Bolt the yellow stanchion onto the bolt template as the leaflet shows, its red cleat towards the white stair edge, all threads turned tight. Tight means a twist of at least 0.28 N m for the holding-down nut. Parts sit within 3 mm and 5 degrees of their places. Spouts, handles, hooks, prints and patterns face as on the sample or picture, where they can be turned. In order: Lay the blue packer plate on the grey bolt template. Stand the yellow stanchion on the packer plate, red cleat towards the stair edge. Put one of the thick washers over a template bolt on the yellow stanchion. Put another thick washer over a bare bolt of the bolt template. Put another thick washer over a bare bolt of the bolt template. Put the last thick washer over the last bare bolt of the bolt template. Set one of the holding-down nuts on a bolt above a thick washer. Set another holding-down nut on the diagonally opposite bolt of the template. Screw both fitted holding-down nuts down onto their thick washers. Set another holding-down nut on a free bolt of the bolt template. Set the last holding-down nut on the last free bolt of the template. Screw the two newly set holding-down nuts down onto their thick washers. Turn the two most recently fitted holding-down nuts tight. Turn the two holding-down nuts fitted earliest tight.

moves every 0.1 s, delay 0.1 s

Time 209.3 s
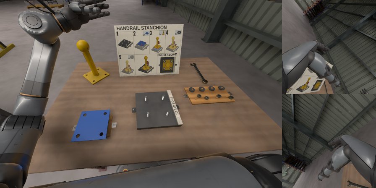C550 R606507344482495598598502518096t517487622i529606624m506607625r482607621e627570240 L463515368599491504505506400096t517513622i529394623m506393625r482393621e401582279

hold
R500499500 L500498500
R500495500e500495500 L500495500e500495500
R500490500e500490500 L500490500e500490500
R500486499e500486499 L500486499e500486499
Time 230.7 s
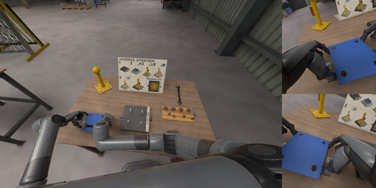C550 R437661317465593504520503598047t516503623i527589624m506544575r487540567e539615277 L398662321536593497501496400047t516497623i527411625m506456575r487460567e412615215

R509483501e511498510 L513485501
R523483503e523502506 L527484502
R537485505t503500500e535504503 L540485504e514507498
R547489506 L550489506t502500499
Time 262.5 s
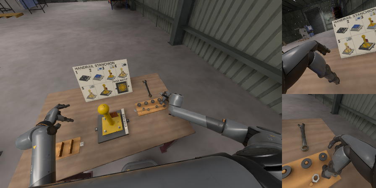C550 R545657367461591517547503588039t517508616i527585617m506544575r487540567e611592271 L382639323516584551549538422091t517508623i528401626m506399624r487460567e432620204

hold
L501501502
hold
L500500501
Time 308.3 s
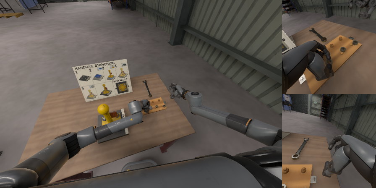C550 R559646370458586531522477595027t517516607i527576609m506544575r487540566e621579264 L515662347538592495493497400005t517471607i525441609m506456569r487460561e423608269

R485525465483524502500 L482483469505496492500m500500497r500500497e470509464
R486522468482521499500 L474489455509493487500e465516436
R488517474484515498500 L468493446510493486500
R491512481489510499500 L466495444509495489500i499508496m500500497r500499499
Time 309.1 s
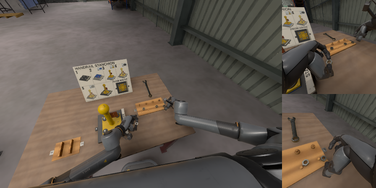C550 R553658353467593518555504584027t517516607i527576609m506544575r487540566e618583267 L489654309556581517505518402005t517471607i525441610m506456564r487459557e400607215

L452496461502506501500e470455458
L447496468500508502500
L442497480499510502500
L440498490497512502500
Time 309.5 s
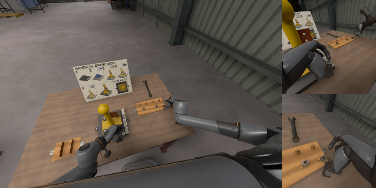C550 R553658354467593518555504584027t517516607i527576609m506544575r487540566e618583267 L468652295556582512494519402006t517471607i525441610m506455563r487458557e387586201

L439500501496513503500
L439500511496513503500
L443499524496513503500
L450499534495512504500e486476546
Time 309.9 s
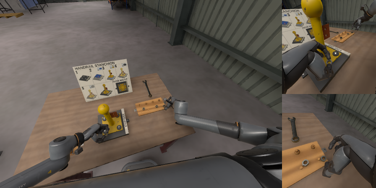C550 R553658354467593518555504584027t517516607i527576609m506544575r487540566e618583267 L442651298553585496474512404006t517471607i525441610m506455563r487458557e377567212

L463498545495511506500e493494549
L476498552495509508500e498504552
L485497552496505511500e500500549
L489496547497502514500
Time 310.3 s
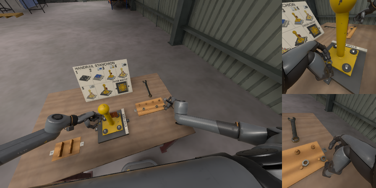C550 R553658354467593518555504584027t517516607i527576609m506544575r487540566e619582267 L430651318542589484461502408006t517471607i525441610m506455563r487458557e375565233

L499499531498500510500
L510503513500500504500
L512505502
hold
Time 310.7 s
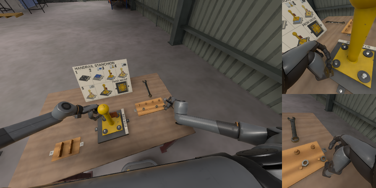C550 R553658354467593518555504584027t517516607i527576609m506544575r487540566e618582267 L431652326534592482461497408006t517471607i525441610m506455563r487458557e376565242

hold
hold
L507503498
L513506496
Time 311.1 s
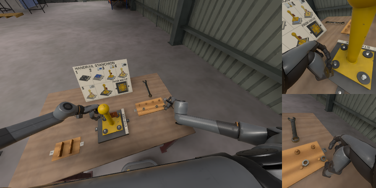C550 R553658354467593518555504584027t517516607i527576609m506544575r487540566e618582267 L432653326534592482461497408006t517471607i525441610m506455563r487458557e376566243

L512507496500500501500
L506506498
L502504499500500500500
hold
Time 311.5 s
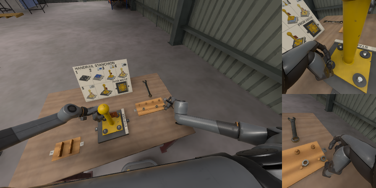C550 R553658354467593518555504584027t517516607i527576609m506544575r487540566e618582267 L435656325533593482461496408006t517471607i525441610m506455563r487458557e376567244

L500500500
hold
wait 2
L500501500
L500503500
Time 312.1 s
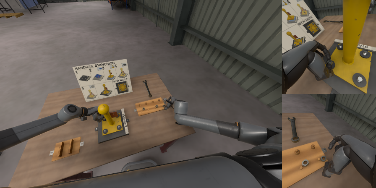C550 R553658354467593518555504584027t517516607i527576609m506544575r487540566e618582267 L435656325533593482461497408006t517471607i525441610m506455563r487458557e376567244

L500505500
L500505500
L500500500
hold
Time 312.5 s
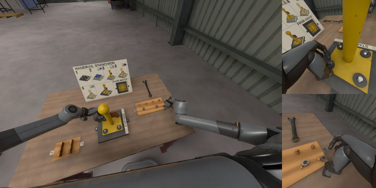C550 R553658354467593518555504584027t517516607i527576609m506544575r487540566e618583267 L435657325533593483461497408006t517471608i525441610m506455563r487458557e377568244

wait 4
Lt501495498i499507495r500499500
Lt501498499i500503498
Lt500501500i500499500r500501500
Lr500501500
Lt500502500i500498500
Lt500503500i500498500
Lt500504500i500496500
Lt500504500i500496500
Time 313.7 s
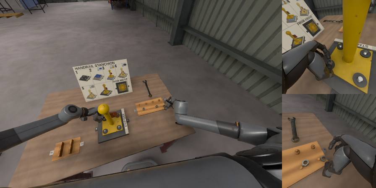C550 R553658354467593518555504584027t517516607i527576609m506544575r487540566e618582267 L436657325533593482461497408010t517474608i525439609m506455563r487458557e377568244

Lt500501500i500495500m500501505r500501504
Lt500498500m500500506r500501505
Lm500500506r500502506
Lm500500506r500500506
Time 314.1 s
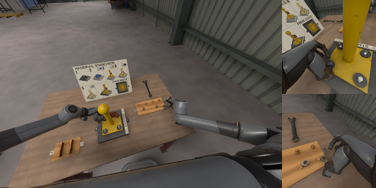C550 R553658354467593518555504584027t517516607i527576609m506544575r487540566e618582267 L436657325533593482461497408013t517475608i526434609m506455568r487459561e377568244

Lt500499500m500501505r500500505
Lm500501504
hold
Lm500500501
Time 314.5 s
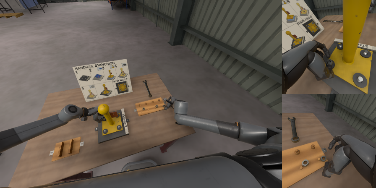C550 R553658354467593518555504584027t517516607i527576609m506544575r487540566e618582267 L436657325533593482461497408012t517474608i526434609m506456574r487460566e377568244

Lm500500501
Rt501501500i500499500
R496507502t500505500i499495500
R491517506
R491520506500499500500i500495500
R496517502t500503500i499495500
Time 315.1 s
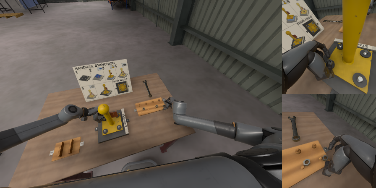C550 R550662355467593517554504584021t517520607i526572609m506544575r487540566e615588268 L436657325533593482461497408012t517474608i526434609m506456575r487460566e377568244

R499510500i499495500
Rt500502500i499495500
R501500499t500502500i499495500
Rt500503500i499495500
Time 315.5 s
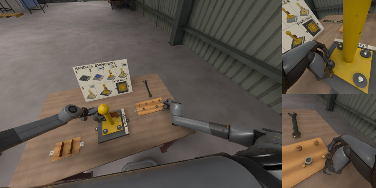C550 R550666355467593517554504584016t517523607i526566609m506544575r487540566e614589268 L436657325533593482461497408012t517474608i526434609m506456575r487460566e377568244

Rt500504500i499495500
Rt500504500i499495500
R500500500t500504500i499495500
Rt500504500i499495500
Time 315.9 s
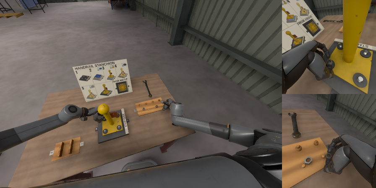C550 R550666355467593517554504584008t517527608i525560609m506544575r487540566e614589268 L436657325533593482461497408012t517474608i526434609m506456575r487460566e377568244

Rt500499500i500499499
Rt501501499i500497498m500500499
Rt501504498i500495497m500500497r500500497
Rt501507498i500494497
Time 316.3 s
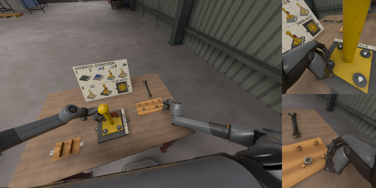C550 R550666355467593517554504584007t517527608i525558609m506544574r487540566e614589268 L436657325533593482461497408012t517474608i526434609m506456575r487460566e377568244

Rm500500497r500500497
R500496500t500507498i499492497m500500497r500500497
R499491500m500500497r500500497
R496485497t501507497i499492496m500500497
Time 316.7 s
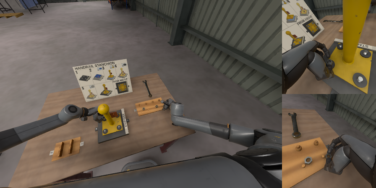C550 R550665355467593517554504584006t517529608i525558610m506544570r487540562e615588268 L436657325533593482461497408012t517474608i526434609m506456575r487460566e377568244

R490481494500500502500m500500497r500500497e505492501
R478483487502498506500e503497497
R463489479503496511500m500500497r500501497e499506491
R454495472502495513500e495514488
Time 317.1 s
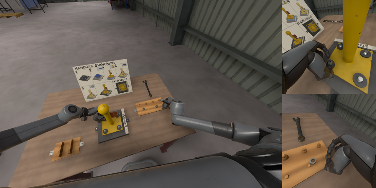C550 R543658351461590518552505585005t516529608i525558610m506544567r487540559e616588266 L436657325533593482461497408012t517474608i526434609m506456575r487460566e377568244

R450497470501495512500e492518490
R450496469501494508500m500501498r500501499e489520494 L499500500
R450494468500494505500e486520498
R449493468500493503500e482521501
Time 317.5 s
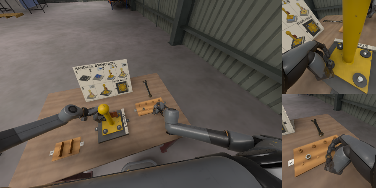C550 R521656338447583516544511589005t516529608i525558610m506544564r487542557e611596263 L435657325533593482461497408012t517474608i526434609m506456575r487460566e377568244

R449493469500493501500e478522504
R449494468500492499500e474524506
R448494468501492498500e470524508
R449494467501492494500e464524510
